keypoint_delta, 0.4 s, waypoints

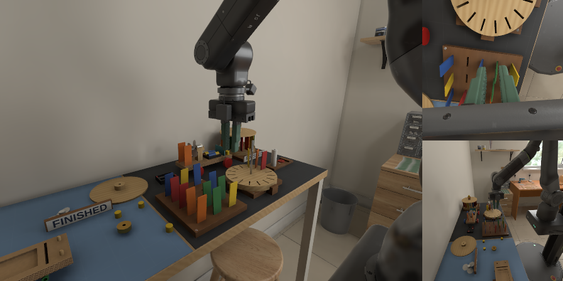R 51 169 531, 1 100 1, 80 0 -60, 17. Base. Camera 1117, 0 28 96, 100 0 0

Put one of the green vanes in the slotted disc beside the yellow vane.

R478540460501500507495501488 B500500500
